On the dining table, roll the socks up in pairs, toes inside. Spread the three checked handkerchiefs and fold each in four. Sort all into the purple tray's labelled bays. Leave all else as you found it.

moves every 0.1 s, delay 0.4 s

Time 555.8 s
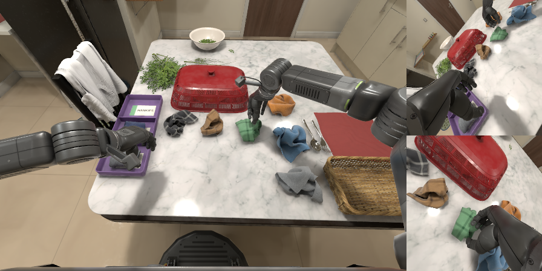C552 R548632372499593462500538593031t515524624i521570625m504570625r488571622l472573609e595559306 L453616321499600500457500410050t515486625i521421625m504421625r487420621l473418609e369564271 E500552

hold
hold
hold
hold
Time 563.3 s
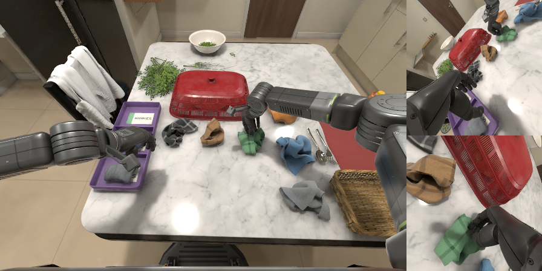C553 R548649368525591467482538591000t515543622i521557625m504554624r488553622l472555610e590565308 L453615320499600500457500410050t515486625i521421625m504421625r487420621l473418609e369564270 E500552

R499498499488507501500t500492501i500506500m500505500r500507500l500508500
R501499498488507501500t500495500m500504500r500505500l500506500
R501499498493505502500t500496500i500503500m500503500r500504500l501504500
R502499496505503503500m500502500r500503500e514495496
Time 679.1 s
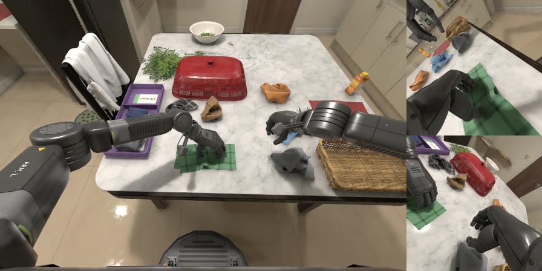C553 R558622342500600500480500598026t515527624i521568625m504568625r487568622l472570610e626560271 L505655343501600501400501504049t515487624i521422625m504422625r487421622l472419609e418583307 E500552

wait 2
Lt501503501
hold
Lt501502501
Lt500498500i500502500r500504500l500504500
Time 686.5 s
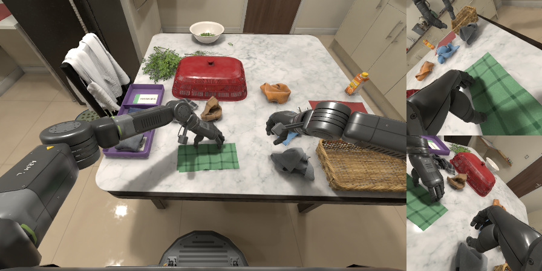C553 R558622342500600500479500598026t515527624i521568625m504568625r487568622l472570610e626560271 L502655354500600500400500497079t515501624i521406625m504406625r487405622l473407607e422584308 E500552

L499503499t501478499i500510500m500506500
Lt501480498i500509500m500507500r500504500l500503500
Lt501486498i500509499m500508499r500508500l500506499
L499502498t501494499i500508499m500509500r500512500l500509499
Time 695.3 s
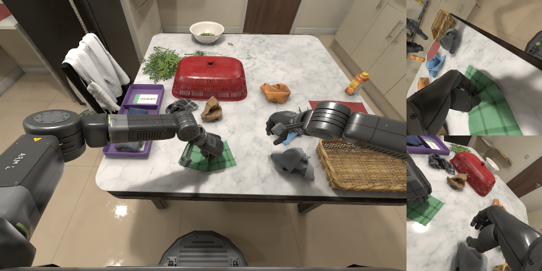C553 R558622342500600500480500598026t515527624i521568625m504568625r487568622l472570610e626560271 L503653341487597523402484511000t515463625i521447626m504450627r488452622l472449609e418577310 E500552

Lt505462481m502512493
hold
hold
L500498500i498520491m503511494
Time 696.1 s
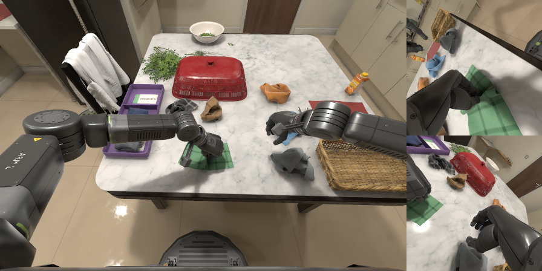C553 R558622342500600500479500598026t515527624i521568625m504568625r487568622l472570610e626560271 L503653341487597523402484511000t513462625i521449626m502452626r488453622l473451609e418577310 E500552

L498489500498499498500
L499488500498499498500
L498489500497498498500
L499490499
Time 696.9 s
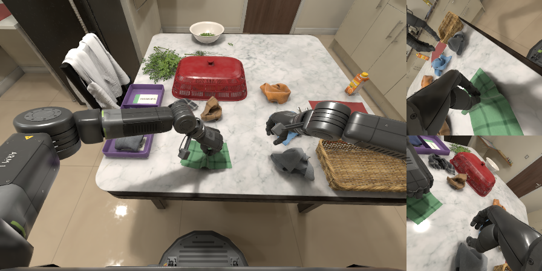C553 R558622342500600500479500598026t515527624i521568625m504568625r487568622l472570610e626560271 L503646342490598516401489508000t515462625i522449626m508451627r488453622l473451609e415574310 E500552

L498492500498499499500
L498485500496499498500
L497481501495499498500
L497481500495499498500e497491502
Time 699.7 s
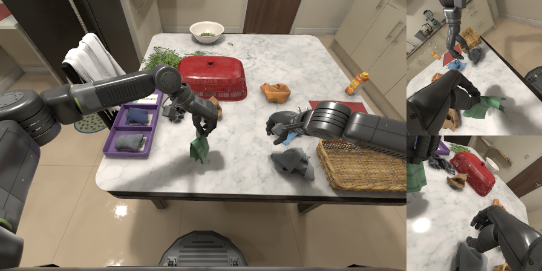C553 R558622342500600500480500598026t515527624i521568625m504568625r487568622l472570610e626560271 L499617344500600494400500499000t515462625i522449626m508451627r488453622l473451609e408564310 E500552

L475492501500482500500
L474492501501482500500e477488485
L474492501501482500500
L474494501500482501500
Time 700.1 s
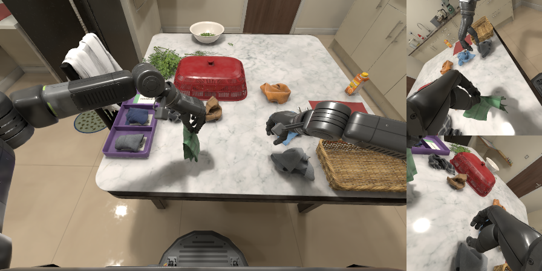C553 R558622342500600500479500598026t515527624i521568625m504568625r487568622l472570610e626560271 L488614345501600495404500471000t515462625i522449626m508451627r488453622l473451609e396560304 E500552

L473494501500482501500
L473495500501482500500
L473496500501482500500
L472497500500481500500
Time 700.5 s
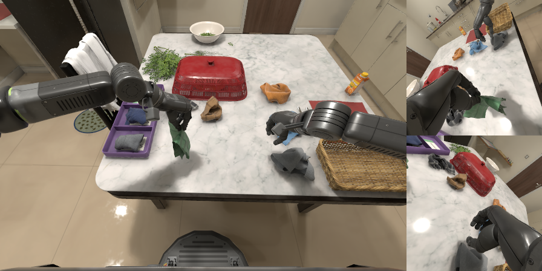C553 R558622342500600500479500598026t515527624i521568625m504568625r487568622l472570610e626560271 L479611345502600497413500451000t515462625i522449626m508451627r488453622l473451609e389557299 E500552

L471498500500482500500
L471498500500482500500
L471497500500482501500
L471497501500482501500e487495484
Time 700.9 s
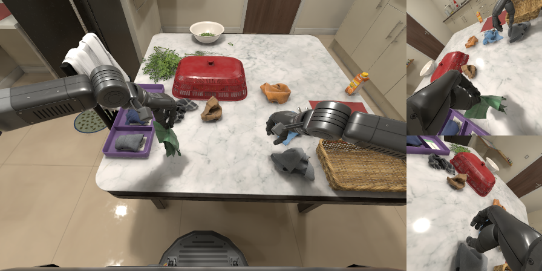C553 R558622342500600500479500598026t515527624i521568625m504568625r487568622l472570610e626560271 L467609346503600498431500427000t515462625i522449626m508451627r488453622l473451609e380555291 E500552

L470498501500482500500
L470498500500482500500
L469499500500481500500
L469498500500481500500
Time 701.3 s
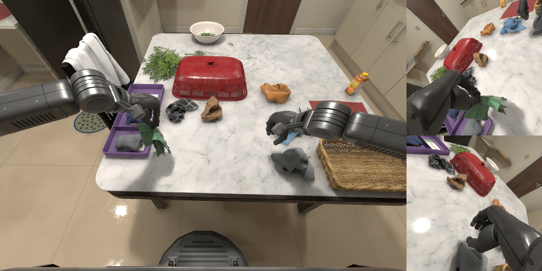C553 R558622342500600500479500598026t515527624i521568625m504568625r487568622l472570610e626560271 L456609347503600499449500414000t516462625i522449626m508451627r488453622l473451609e376555286 E500552

L469498500500482500500
L469499500500482501500
L470499500500483501500
L480499500500489500500
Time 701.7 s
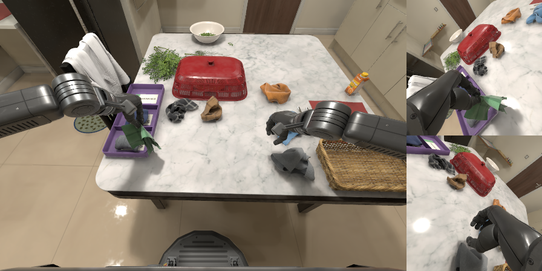C553 R558622342500600500479500598026t515527624i521568625m504568625r487568622l472570610e626560271 L442608347504600500477501403000t516462625i522449626m508451627r488453622l473451609e370554277 E500552

hold
hold
hold
hold
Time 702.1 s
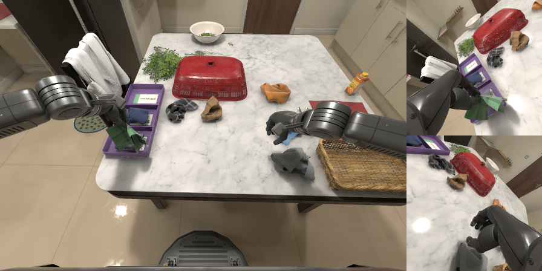C553 R558622342500600500480500598026t515527624i521568625m504568625r487568622l472570610e626560271 L431608348503600501498501400000t516462626i522449626m508451627r488453622l473451609e368554273 E500552

hold
L501499500
L502499500
hold
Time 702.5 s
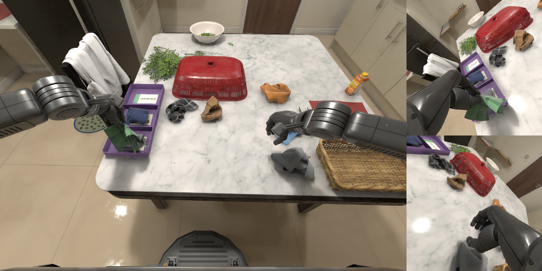C553 R558622342500600500480500598026t515527624i521568625m504568625r487568622l472570610e626560271 L431608348503600501499501400000t516462626i522449626m508451627r488453622l473451609e368554272 E500552

hold
hold
B503501500
B512502500
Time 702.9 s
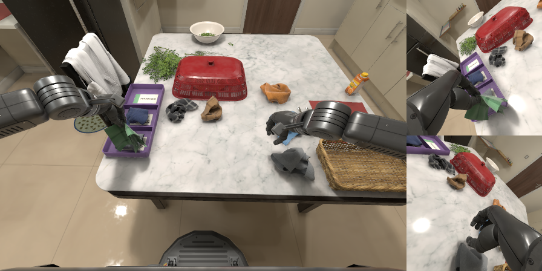C553 R558622342500600500480500598026t515527624i521568625m504568625r487568622l472570610e626560272 L431608348503600501499501400000t516462626i522449626m508451627r488453622l473451609e368554272 E500552

B525504500
L499502504 B537506500
B547509500
B554510500
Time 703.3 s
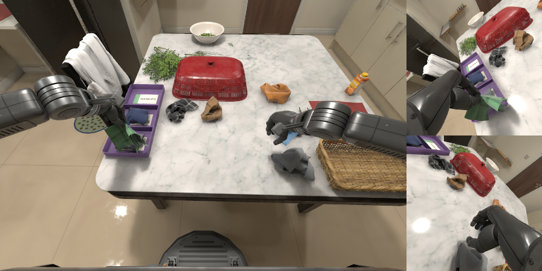C552 R558622343500600501480499598026t515527624i521568625m504568625r487568622l472570610e626560273 L431608348503600501499501400000t516462626i522449626m508451627r488453622l473451609e368554274 E500552

B557510500
B555509500
B549509500
L501497497500500500500 B542507500
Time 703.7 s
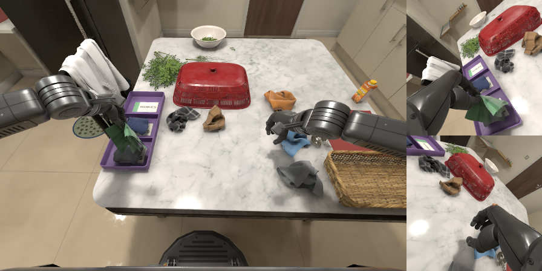C552 R558622343500600500479500598026t515527624i521568625m504568625r487568622l472570610e626560270 L431608349503600501499501400000t516462626i522449626m508451627r488453622l473451609e368554271 E500552

B532505500
B519503500
L501498496 B507502500
hold
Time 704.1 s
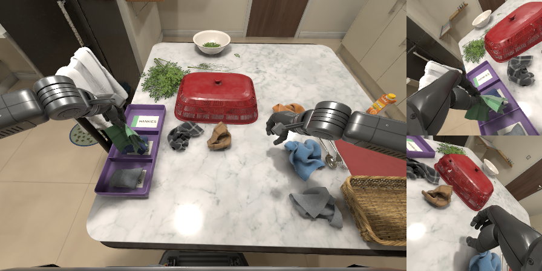C553 R558622341500600500479500598026t515527624i521568625m504568625r487568622l472570610e627560270 L431609347503600500499500400000t516462626i522449626m508451627r488453622l473451609e368554271 E500552

hold
hold
hold
hold
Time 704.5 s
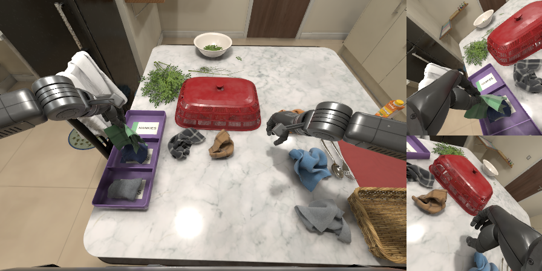C553 R558622341500600500480500598026t515527624i521568625m504568625r487568622l472570610e627559270 L431608347503600500499500400000t516462626i522449626m508451627r488453622l473451609e368554271 E500552

hold
hold
hold
hold
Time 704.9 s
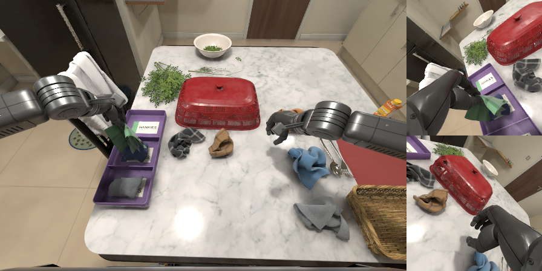C553 R558622342500600500480500598026t515527624i521568625m504568625r487568622l472570610e626560272 L431608348503600500499500400000t516462626i522449626m508451627r488453622l473451609e368554273 E500552

hold
hold
hold
hold
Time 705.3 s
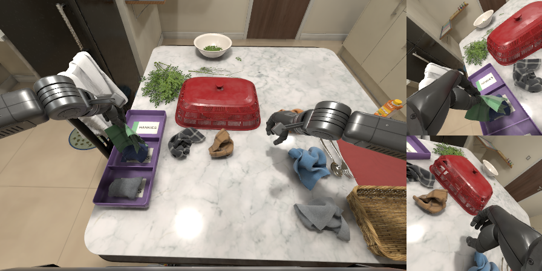C553 R558622342500600500479500598026t515527624i521568625m504568625r487568622l472570610e626560272 L431608348503600500499500400000t516462626i522449626m508451627r488453622l473451609e368554273 E500552

hold
hold
hold
L500505506499500500500
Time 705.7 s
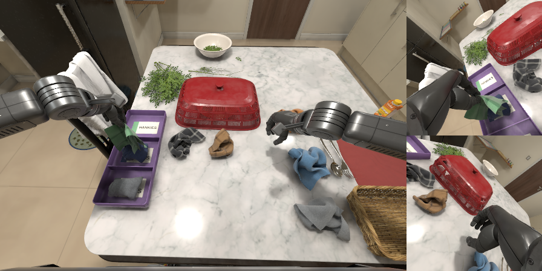C553 R558622342500600500479500598026t515527624i521568625m504568625r487568622l472570610e626560271 L431608348503600500499500400000t516462626i522449626m508451627r488453622l473451609e368554272 E500552

L500511512497500500500
L500515515497500500500
L500515516497500500500
L500515516497500500500
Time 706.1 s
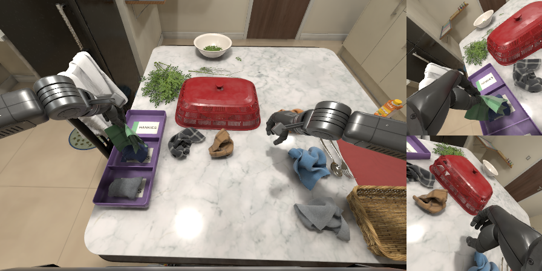C553 R558622342500600500480500598026t515527624i521568625m504568625r487568622l472570610e626560272 L431609349503600500499500400000t516462626i522449626m508451627r488453622l473451609e368554273 E500552

L500515516497499500500
L500516517497499500500
L500517518496500500500
L500518519495500500500
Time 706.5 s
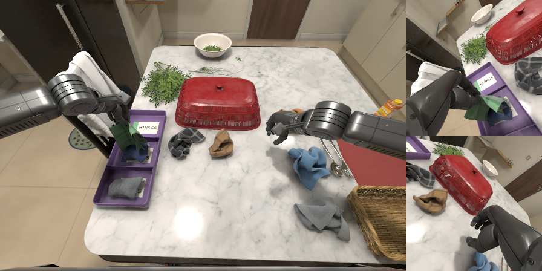C553 R558622342500600500480500598026t515527624i521568625m504568625r487568622l472570610e626560271 L431616355503600495499495400000t516462626i522449626m508451627r488453622l473451609e372556279 E500552

L500517519495500500500
L500515518496500500500
L500514517497500501500
L500513516497500501500
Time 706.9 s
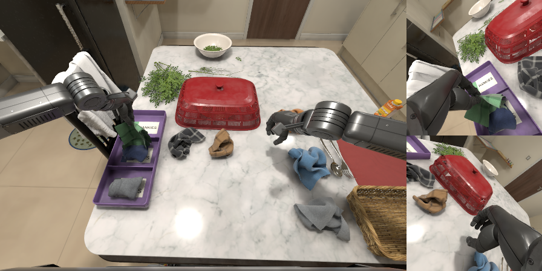C553 R558622342500600500480500598026t515527624i521568625m504568625r487568622l472570610e626560271 L431622361504599490500490401000t516462625i522449626m508451627r488453622l473451609e375558284 E500552

L500513516497500501500e515504515
L500512517497500501500e516502516
L500511517497500501500
L500510516497500500500
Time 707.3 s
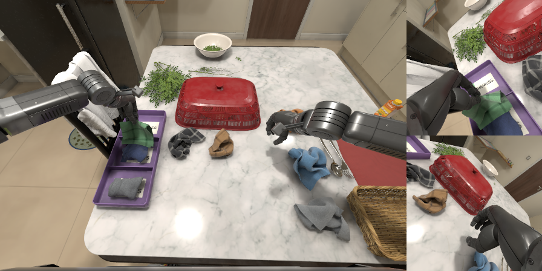C553 R558622342500600500480500598026t515527624i521568625m504568625r487568622l472570610e626560271 L431630370503598483499483402000t516462625i522449626m508451627r488453622l473451609e382562292 E500552

L500508514497500500500
L500505508
hold
hold
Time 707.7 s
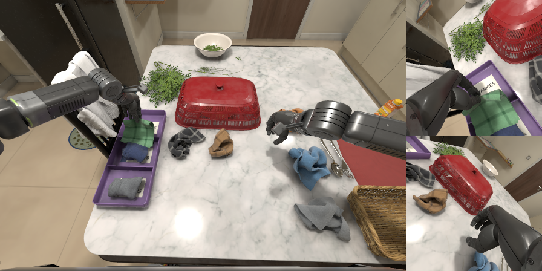C553 R558622342500600500479500598026t515527624i521568625m504568625r487568622l472570610e626560271 L431634376502598478500478402000t516462625i522449626m508451627r488453622l473451609e388563297 E500552

hold
hold
L499499500
hold
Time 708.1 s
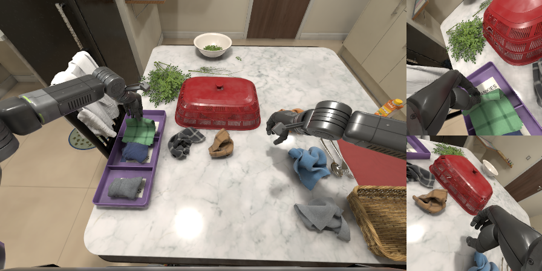C553 R558622342500600500480500598026t515527624i521568625m504568625r487568622l472570610e626560271 L431636379502597476499476403000t516462625i522449626m508451627r488453622l473451609e392564300 E500552

L499499499
hold
hold
hold
L500502506499500501500
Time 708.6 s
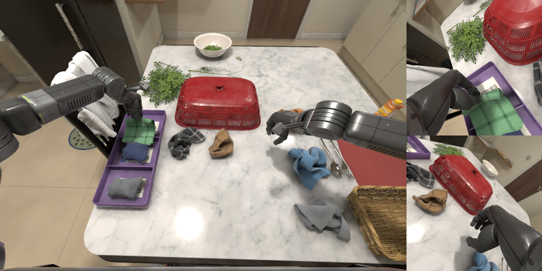C553 R558622342500600500480500598026t515527624i521568625m504568625r487568622l472570610e626560271 L431636379502597476499476403000t516462625i522449626m508451627r488453622l473451609e392564300 E500552

L500505513497500501500
L501506516496500501500
L501507516497500501500
L500507514497500501500
L500508513497500501500
L499509512498500501500
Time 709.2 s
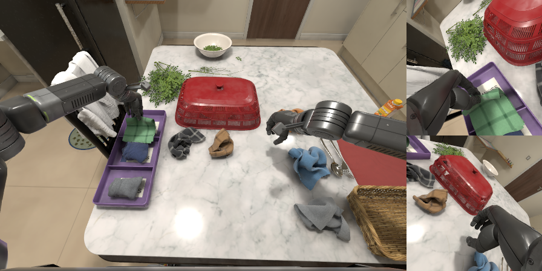C553 R558622342500600500480500598026t515527624i521568625m504568625r487568622l472570610e626560271 L431638382501596473500473404000t516462625i522449626m508451627r488453622l473451609e397566304 E500552

L500510512498500500500
L500510510498500500500
L500510507498500500500
L499510503
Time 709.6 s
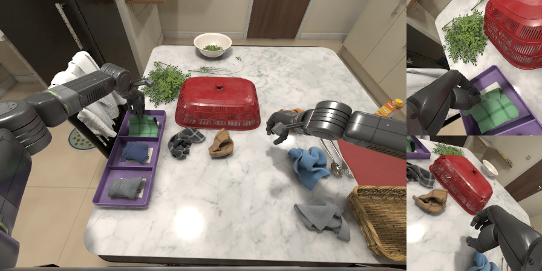C553 R558622342500600500479500598026t515527624i521568625m504568625r487568622l472570610e626560271 L431641387500595469500469405000t516462625i522449626m508451627r488453622l473451609e405568307 E500552

L499508500
L499507499
L499506499
hold
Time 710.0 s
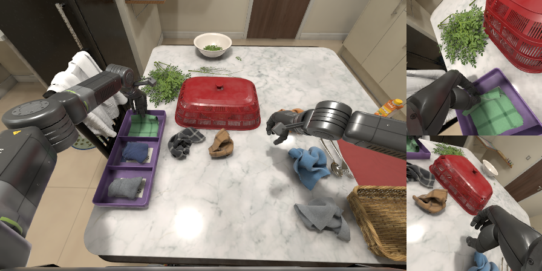C553 R558622342500600500480500598026t515527624i521568625m504568625r487568622l472570610e626560271 L431645392500594466500466406000t516462625i522449626m508451627r488453622l473451609e416571311 E500552

L500502499
hold
hold
hold
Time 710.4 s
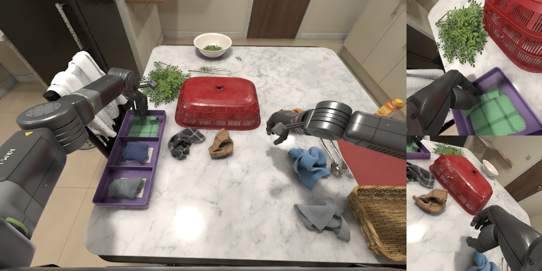C553 R558622342500600500480500598026t515527624i521568625m504568625r487568622l472570610e626560271 L431649392500594466500466406000t516462625i522449626m508451627r488453622l473451609e419573312 E500552

hold
hold
L498500497506500501500
L498500495512500501500
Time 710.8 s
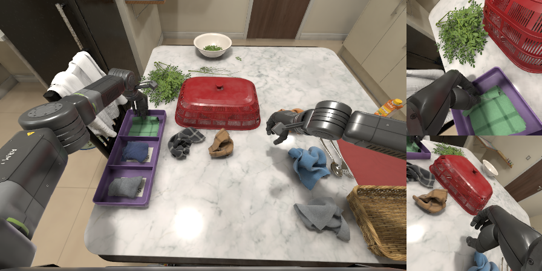C553 R558622342500600500480500598026t515527624i521568625m504568625r487568622l472570610e626560271 L431649393500594466500466406000t516462625i522449626m508451627r488453622l473451609e419573312 E500552

L498500493515500500500e456495482
L500499493516501499500
L500498494514501499500t502470487i498515494m497509495r500498500l499498500
L501498496510500499500t501483494i499507497m497504496r500496500l500497500
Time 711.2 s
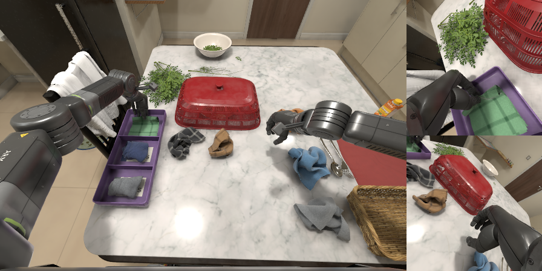C553 R558622342500600500479500598026t515527624i521568625m504568625r487568622l472570610e626560271 L430649392499597474500474403000t516462625i522449626m508451627r488453622l473451609e411573308 E500552

L501498499508500500500t499500498i499495499m497493498r500493500l499493500
L500499499508500500500t499496499i498498500m499498499r500497500l500497500
L499498498508500500500t499501499i499492500m498493500r500493500l500494500
L499497498508500499500t500507499i499490498m499491500r500490500l501493500
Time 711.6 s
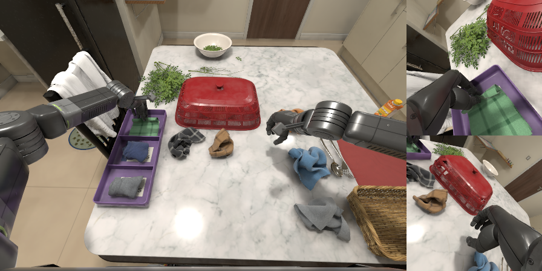C553 R558622342500600500480500598026t515527624i521568625m504568625r487568622l472570610e626560271 L431649391499600492499492400000t516462626i523449626m506451627r488452622l472450609e401572304 E500552

L500496500507500499500t500508500m500492500r500492500l500492500
L500495502505500500500t500505500i500496500m500496500r500495500l500494500
L501494503503500500500i501500501
L500492504503500500500l500499500
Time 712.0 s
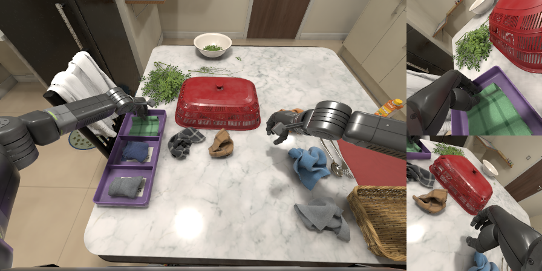C553 R558622342500600500479500598026t515527624i521568625m504568625r487568622l472570610e626560271 L431649391500600504499504400005t515463624i521442625m504442625r488443622l473442609e396573300 E500552

L500491503503500500500
L499489502503500500500
L499487500501500500500
L499484499498500500500e497488501
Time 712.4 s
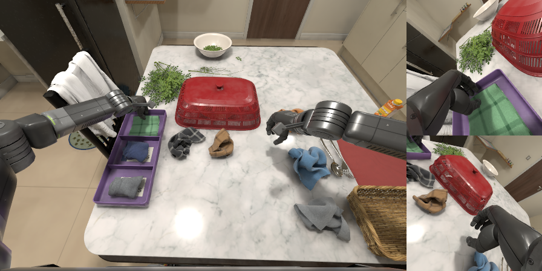C553 R558622342500600500480500598026t515527624i521568625m504568625r487568622l472570610e626560271 L431647393500600510499510400014t515467624i521438625m504439625r488438622l472436609e395573299 E500552

L501480497497500500500e497484503
L500477496497500500500
L500484496497500500500
hold
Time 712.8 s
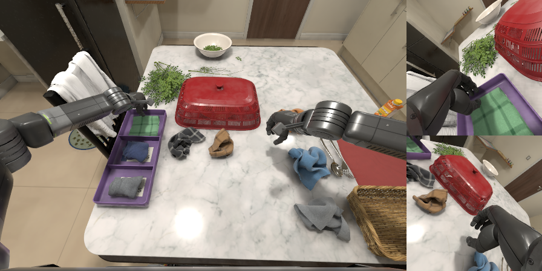C553 R558622342500600500479500598026t515527624i521568625m504568625r487568622l472570610e626560271 L431642394500599511499511401014t515468624i521438625m504439625r488438622l472436609e393571299 E500552

hold
hold
R486499506501502500500t500499500 L500492493500502500500t500501500i500499500m500499500r500499500l500499500
R473500513503505500500l500501500 L501484487500503500500t500502500i500498500m500498500r500498500l500498500
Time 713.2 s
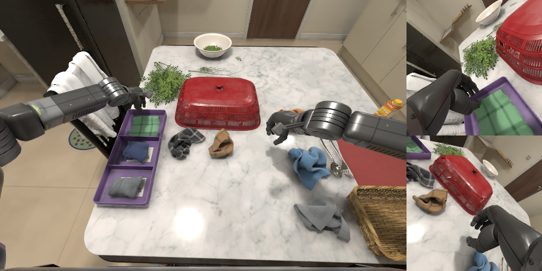C553 R558622342500600500480500598026t515527624i521568625m504568625r487568622l472570610e626560271 L431636393500600508500508400014t515468624i521438625m504439625r488438622l472436609e392566299 E500552

R466500516503506500500 L502480483499504500500
R468501515503506500500t500499500m500501500r500501500 L503482482499504500500t500502500i500498500m500498500r500498500l500498500
R470501514504506501500 L504482479499504500500
R473502512504505501500 L505484478498504500500t500502500l500499500
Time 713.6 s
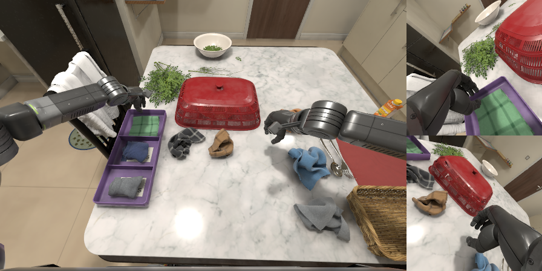C553 R553622345500600502483498598026t515526624i521568625m504568625r487568622l472570610e623562277 L431633390500600508497508400016t515468624i521437625m504438625r488437622l472435609e389565298 E500552

R475502512503505500500e477508523 L507484476498505498500m500499500r500499500l500499500
R476503512502505500500e477506522 L508486475498505496500i500499500m500499500l500499500
R477503511502505500500 L510487472497505495500
R478505510503505500500 L513487470497505495500t501501500i500499500m500499500r500499500l500499500
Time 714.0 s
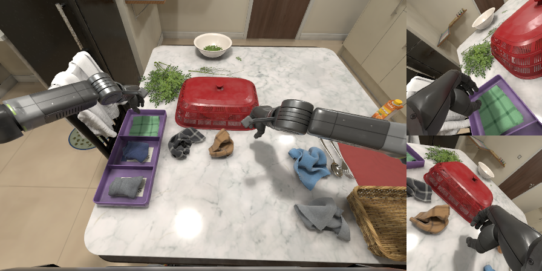C553 R541623351499600506491494599028t515525624i521568625m504568625r487569622l472570610e614567287 L433627382500600506492506401020t515471624i521436625m504436625r488435622l472433609e384561293 E500552

R478505510503505500500 L516487468497505496500
R480506509502505500500 L518488467498505496500t500502500i500499500m500499500r500499500l500498500
R481506509502505500500 L520488464498505495500r500499500e490495487
R482508508502505500500 L522489462497505495500i500498500m500498500r500499500e491493489
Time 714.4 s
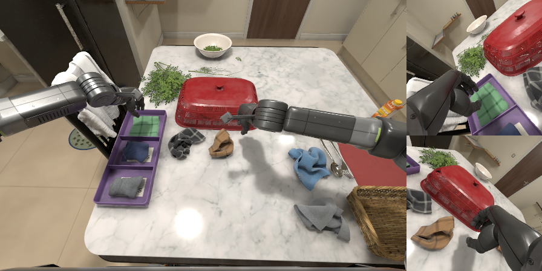C553 R532625356500600509497491600028t515525624i521568625m504569625r487569622l472570610e607569294 L437622373506600503486504401021t515471624i521435625m504435625r488434622l472432609e380560289 E500552

R484508507502505500500 L524490460497505495500r500499500
R486508506502504500500 L523492461497505496500
R492504504 L516494474
R498501501501501500500 L507497490499502499500
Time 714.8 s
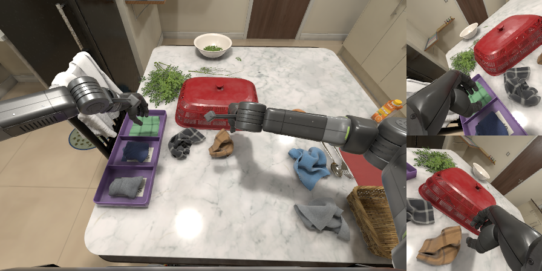C553 R524628360501599512504488599028t515525624i521568625m504569625r487569622l472570610e598574300 L444618359512599500479502402024t515473624i521434625m504434625r488433622l472431609e375558283 E500552

hold
hold
hold
hold
